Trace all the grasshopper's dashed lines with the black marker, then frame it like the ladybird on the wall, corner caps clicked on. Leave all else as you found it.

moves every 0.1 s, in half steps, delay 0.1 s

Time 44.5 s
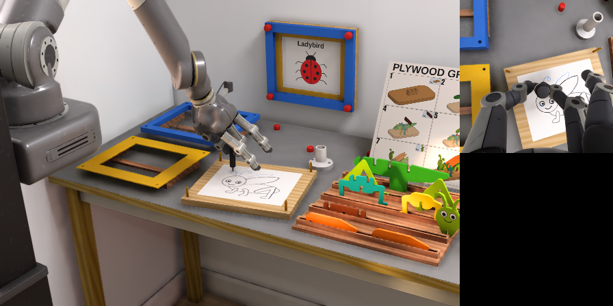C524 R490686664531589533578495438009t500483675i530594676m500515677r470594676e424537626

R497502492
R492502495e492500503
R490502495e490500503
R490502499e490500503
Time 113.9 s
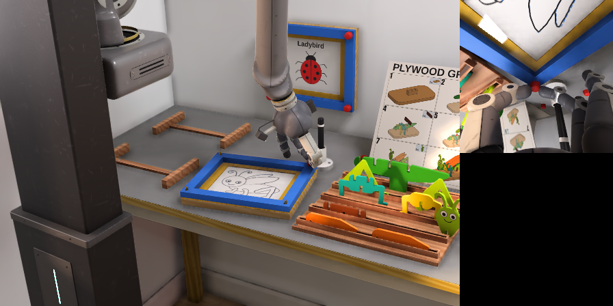C524 R541695660535593512468500595012t500479659i530595676m500515660r470595676e513533636

R500522500
hold
hold
R498510500t500513493m500479489
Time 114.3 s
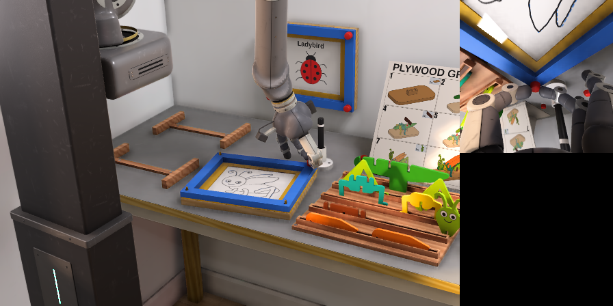C524 R541695660535593512467500595013t500479658i530595676m500515659r470595676e513534636

R498502500t500505498m500492497
R498500500t500499500m500501500
R500500500t500498500m500502500
R500498500t500496500m500504500
R500494500t500495500i500502499m500506500r500502499
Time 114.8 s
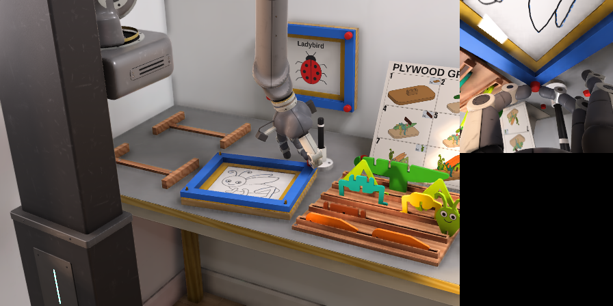C524 R541695660534593512468500595013t500479658i530595676m500515660r470595676e512533637

R500478498t500495500i500514493m500508500r500514493e496478494
R502458498i500520489r500520489e489458491
R507432491t500499500i500517490r500517490e479436486
R515416483i500515489r500515489e470420478
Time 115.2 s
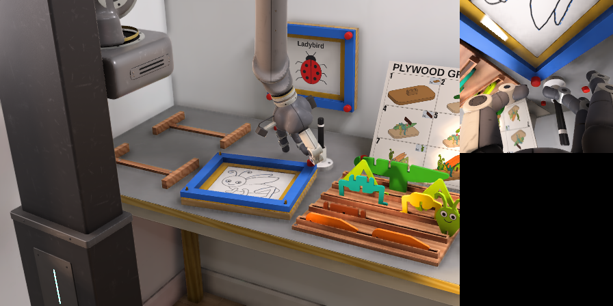C524 R541690660534593512468500595026t500474658i530606670m500522660r470606671e511528635

R522408472500502502500i500512491r500512491e466414473
R531408467498506502500i500509493r500509493e460418475
R546422478498516500500i500505496r500505496e452438504
R558442497500524500500e443466543
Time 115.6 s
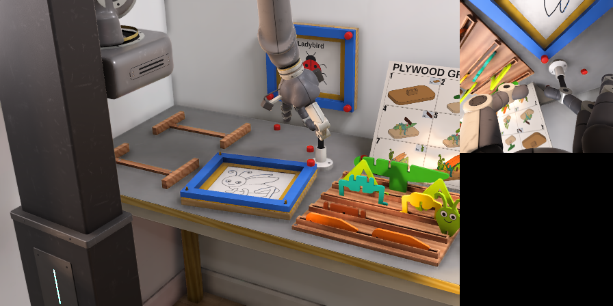C524 R546671654534593511469500595027t500474658i530624658m500524660r470623659e504510629

R558478519500530500500i500502498r500501499e445506583
R553508534498532500500
R548532546498534500500
R547548554498536498500
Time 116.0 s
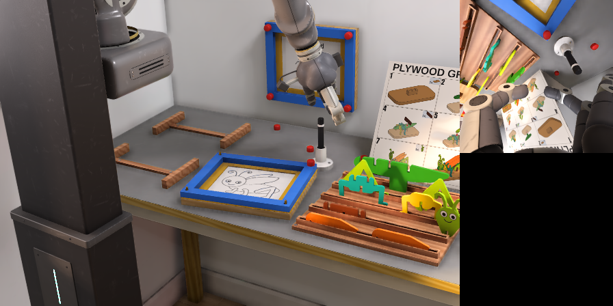C524 R558665656535594504490499599027t500474658i530623659m500524660r470624657e493510643

R545560561498536498500
R541570565500534498500e457634590
R539574563500534498500e477630558
R539574557500532498500
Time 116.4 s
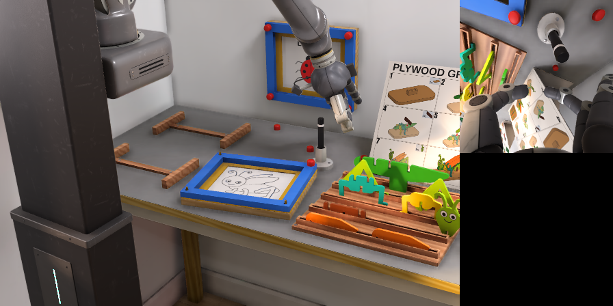C524 R567677669535594494517500599027t500474658i530623659m500524660r470624657e481535668

R532568554500528498500
R524562548500524498500
R519548537502518498500
R514536523502512500500
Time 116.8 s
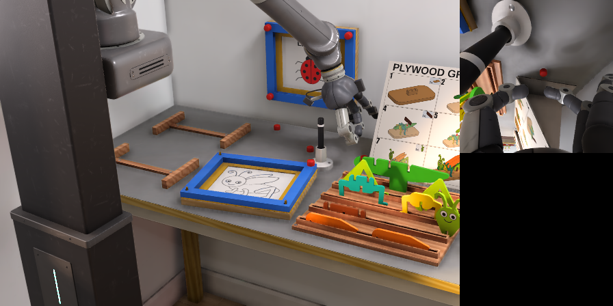C524 R575693682532593485541501591027t500474658i530623659m500524660r470624657e478567674

R509522513502508500500
hold
hold
hold
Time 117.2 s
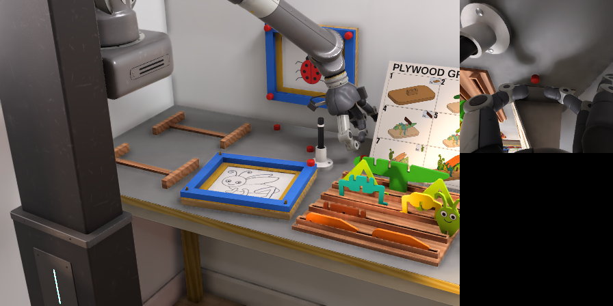C524 R576696685532593484545500589027t500474658i530623659m500524660r470624657e479572673

R508518497
R514536495
R513542493
R512534495t500504500i500502498m500496500
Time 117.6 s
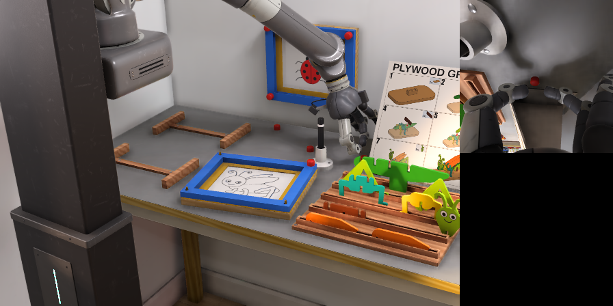C524 R578700684532593484545500589027t500474658i530623659m500524660r470624657e481575672

R508520497t500505500m500495500
R504508498m500495500
Rt500504500m500495500
Rt500503500m500495500
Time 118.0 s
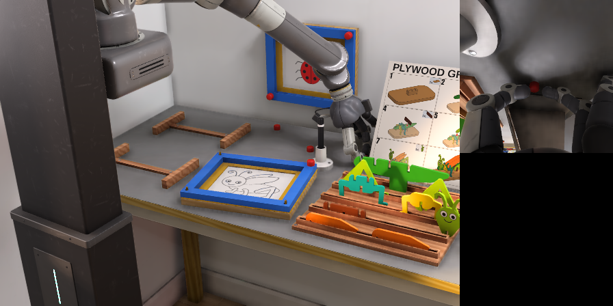C524 R580705683532594485545500589019t500478658i530623659m500520660r470624657e483580670

Rt500503500m500495500
Rt500504499m500495500
Rt500501499m500498500
Rt500502498i500501499m500495497r500498501
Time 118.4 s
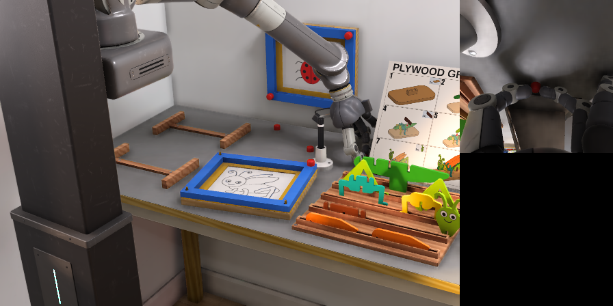C524 R580705683532594485545499589013t500480659i530623659m500516661r470624657e483579670

Rt500503497i500498502m500494496r500494505
Rt500505497i500496503m500492496r500493506
R500498498i500495504r500494505
R498480498t500506497i500493505m500491496r500492506
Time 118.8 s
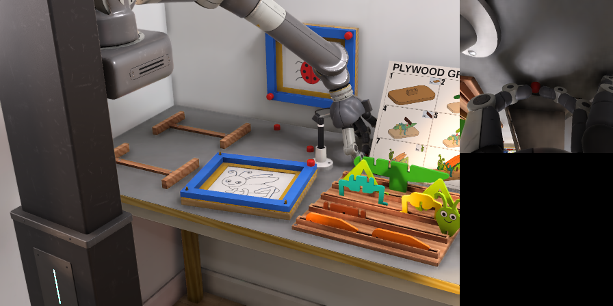C524 R580705683532594485545499589013t500480658i530622659m500515660r470620661e483580670

R496458494498500500500i500492506r500492506
R485434485498496500500t500507497i500492506m500490495r500492505e476434522
R471420470498492500500i500492505r500492505
R457414459500488500500t500506497i500492505m500491495r500492505
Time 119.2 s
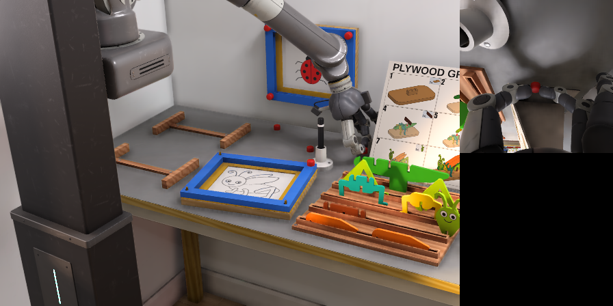C524 R578697681532593485544500590012t500480658i530614665m500515660r470611668e481571672

R450418448500484500500t500507496i500492505m500489494r500492505
R443420444498484500500i500492505m500488494r500492505
R439422447498484502500t500508495i500492505m500487493r500493503
R430430456498480502500t500509495i500492504m500486492
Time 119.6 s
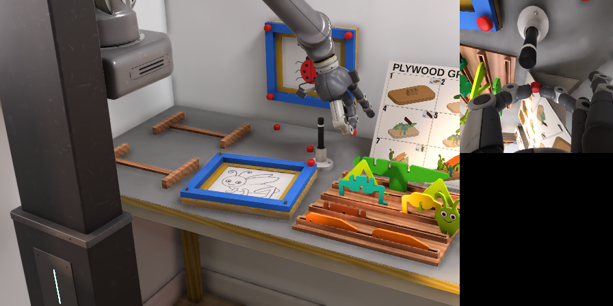C524 R566676670535593489532499595012t500480659i530603672m500515660r470600674e476534670

R419442463498476502500r500497501
R404464478498472502500r500497501
R397484494498470500500i500497501
R395506511498468500500
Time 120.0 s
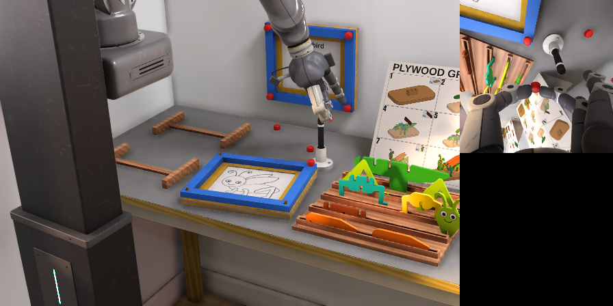C524 R550666663536593495515499599012t500480659i530597675m500515660r470596675e475516662

R397522522498468502500
R400532530500470502500
R402538532500470500500e504508504
R402538532500470500500t500508496m500487494
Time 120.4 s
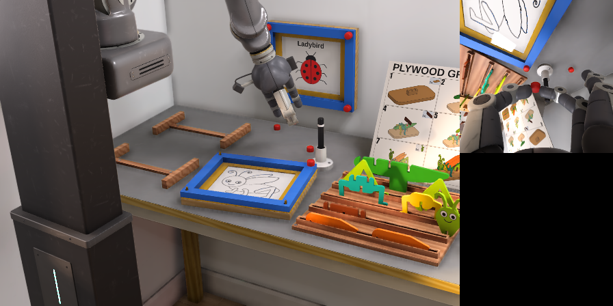C524 R527669668536593503491500600012t500480659i530595676m500515660r470595676e474510658

R402538532500470502500t500505497i500499501m500491496r500499501
R402536534500470502500m500493496
R402538534500470500500
R404536532502472500500
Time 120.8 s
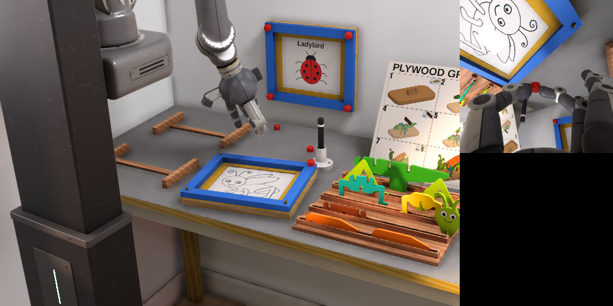C524 R503679676534593512465501594012t500480659i530594677m500515661r470594677e469517665

R410536529500472502500e478532528
R426534526500476502500
R444534521502482500500
R467534511500490500500
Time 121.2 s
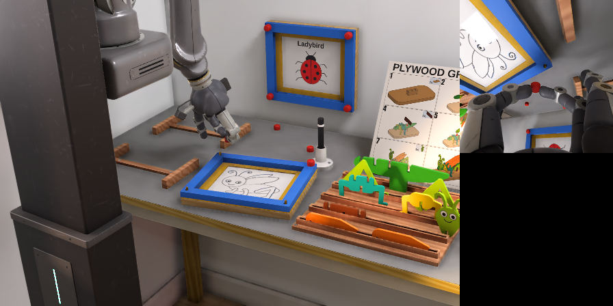C524 R486686682531593518449500586012t500480658i530594677m500515660r470594677e465522670

R486530505
R498518500
hold
hold
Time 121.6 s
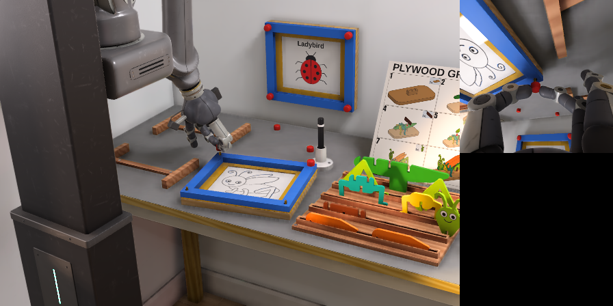C524 R481692683530593519446501584012t500480658i530594677m500515660r470594677e463529674

hold
R502502500i500502499m500491495r500502499
R502506498t500508496m500488493
R500508498m500487493
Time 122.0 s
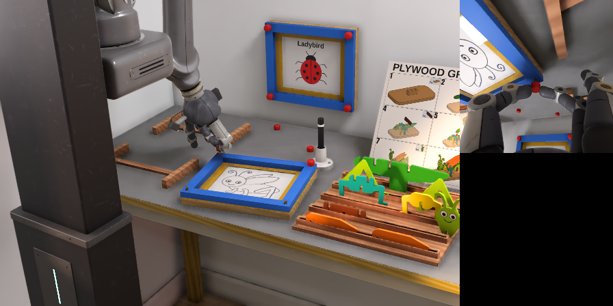C524 R482692683530593519446500584012t500480658i530594677m500515660r470594677e463529674

R500510498500498500500
R500514500i500499500r500499500
R500516500
R500518500
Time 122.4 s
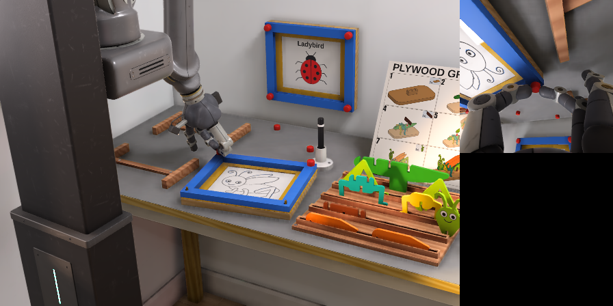C524 R481695683530593519445500583012t500480658i530594676m500515660r470594676e464532674

R500520500t500509495m500486492
R500520500t500511495m500483491r500501500
R500518500t500513494m500481491
Rt500514494m500479490
Rt500516493m500477488
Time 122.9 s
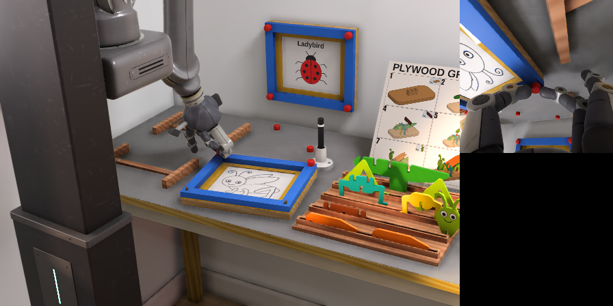C524 R481696683530593520445500583013t500479657i530594676m500516659r470595676e464533675

R500516500t500512494m500481490
R500510500t500504498m500493497
R500502500t500499500m500501500
R500500500t500498500m500502500
R500498500t500496500m500504500
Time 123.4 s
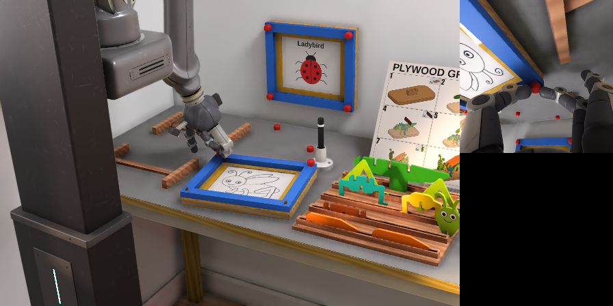C524 R481696683530593519445501583013t500479657i530594676m500515659r470595676e464532675

Rt500495500m500505500
R500494500i500514493m500506501r500514492
R502480502i500520489m500505501r500520489
R504464506502500500500t500499501i500522487m500504501r500522486
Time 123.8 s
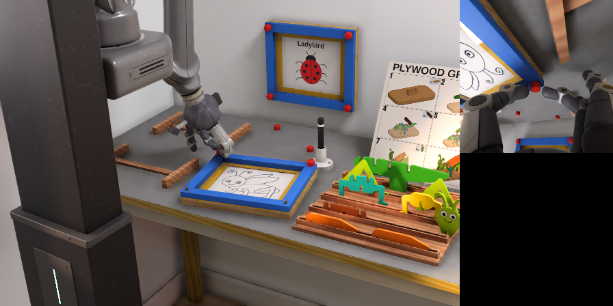C524 R481695683530593519445500583023t500475657i530601674m500521659r470601673e464532675

R518458527502496500500t500499501i500516489r500517488e503460482
R534464551502492498500i500512491r500511491e503466484
R548482574504488498500e505488494
R553498584506486498500i500505496e510508501
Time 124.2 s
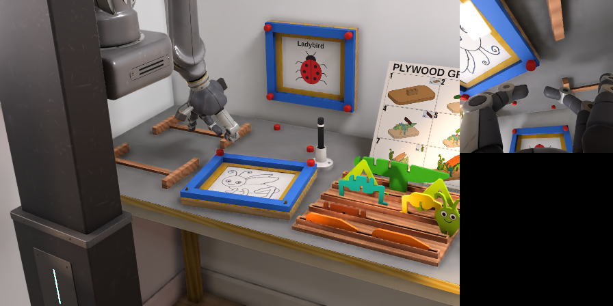C524 R488686693530593523440499580027t500473658i530623659m500524660r470623658e464524671

R555506588506486498500r500502499e516520503
R555506588506486498500e520524502
R557504588506486496500e522526502
R555504586506486496500e524530502
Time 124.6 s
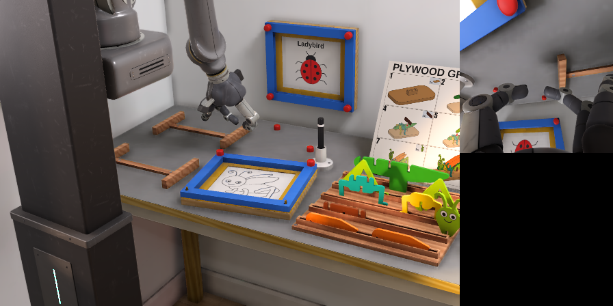C524 R500688713529591530432498573027t500473658i530624658m500524660r470624658e467529672

R555504586506484498500r500501499e526532502
R555506586506484498500r500502498e528536502
R553510584506488498500
R548516576506490498500
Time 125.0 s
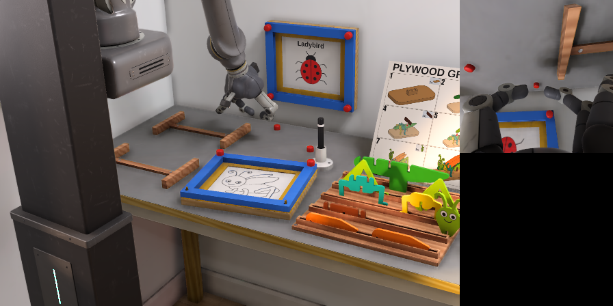C524 R511689730528589535425497566027t500473658i530624658m500524660r470623659e471535673

R541524563504492498500
R532530546504496500500
R523528530
R514522519
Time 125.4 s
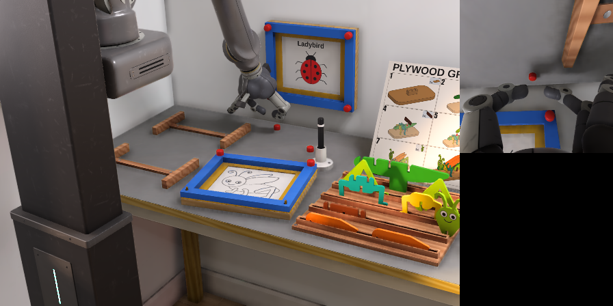C524 R519695743526588538422496562027t500473658i530624658m500524660r470623659e474546674

R507512509
hold
hold
hold
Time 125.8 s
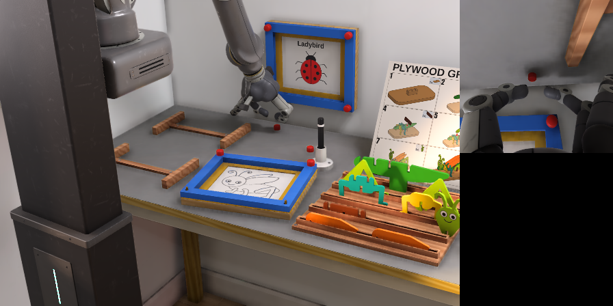C524 R520697745527588539422496562027t500473658i530624658m500524660r470623659e475551675

R502510502
R506520503
R508526503
R508524505
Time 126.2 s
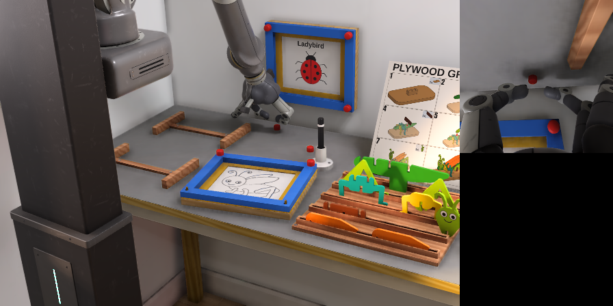C524 R521700745527588539422496562027t500473658i530624658m500524660r470623659e476553675

R508524505
R508522503t500505500m500496500r500502498
R506514502m500495500
Rt500505500
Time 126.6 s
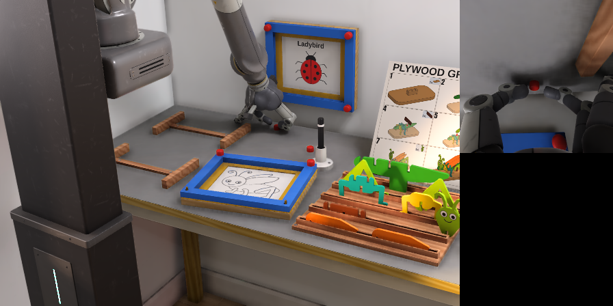C524 R523705746527588539422496562022t500476658i530624658m500521660r470622659e477560675

R500500502t500504500m500495500
Rt500503500m500495500
R500500500t500503500m500495500
Rt500504499m500495500
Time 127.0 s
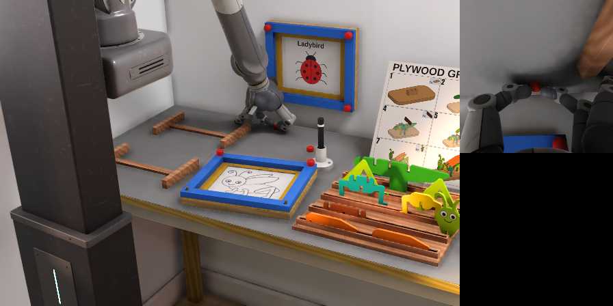C524 R523705746527588539422496562013t500480658i530624658m500516660r470622660e477560675

Rt500499499m500499500
Rt500502498i500499500m500495497r500502498
Rt500505496i500496503m500490494r500498502
Rt500508496i500492506m500487493r500494505
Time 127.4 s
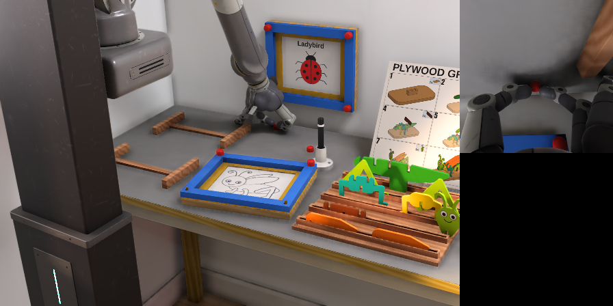C524 R523705746526588539422496562013t500479658i530621660m500515660r470621661e477560675

R500498498i500491507r500492507
R496484494t500509496i500491507m500486493r500491506
R489466489i500493505r500493505
R478450480t500509495i500497502r500493505
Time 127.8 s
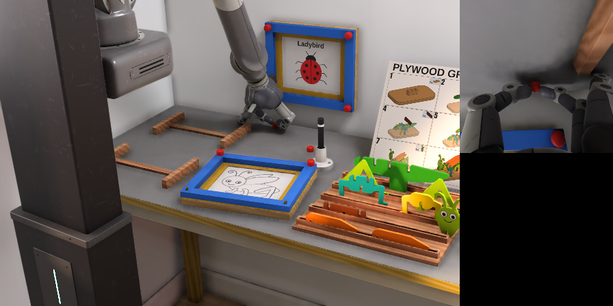C524 R522701745526588539422495562012t500480658i530609670m500515660r470611668e477555674

R470442472r500492505
R464448457498504500500i500502499r500495503
R461458441498510500500r500499500
R456472423500520500500r500498501e466442499
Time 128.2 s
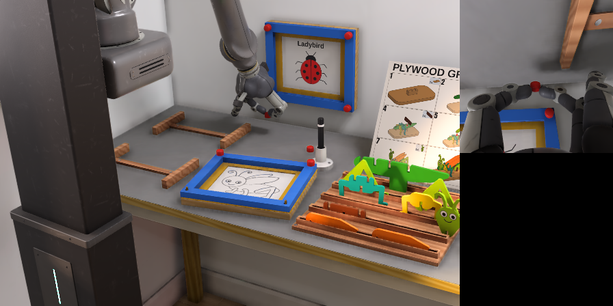C524 R516691738527588538423496564012t500480658i530606671m500515660r470604672e474543674

R453484412500528500500e460452501
R450488406498530500500r500495502e452460506
R452490404498530498500e450466506
R450492404498532498500e454472506
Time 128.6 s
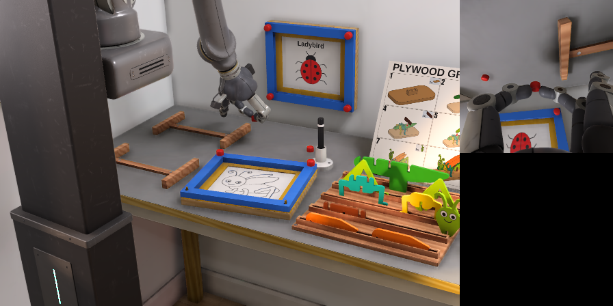C524 R505686718534588533437495578012t500480658i530608670m500515660r470601674e467531673

R450492406498532500500r500495502e458474503
R450492406498532500500
R450494404498532500500
R450496406500530500500
